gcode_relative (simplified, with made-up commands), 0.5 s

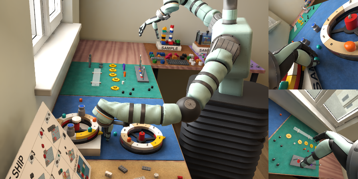R 447 -108 1056, 0 0 -100, 100 0 0, 81, tips 13 -10 103, 18 89 104, 3 90 105. L 459 477 770, 0 0 -100, -34 94 0, 11, tips 12 -27 105, 18 -50 106, 3 -50 105. Base. Camera 162 1348 1428, 21 -88 -43, -96 -26 8

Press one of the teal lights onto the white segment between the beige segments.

T2 G91 G1 X-0.3 Y0.3 Z1.1 A0.0 B0.0 C0.0 S0.0
T2 M100 (thumb) 0.9 -12.4 -2.1
T2 M100 (index) -1.1 8.3 -1.5
T2 M100 (middle) -0.1 -0.3 -0.6
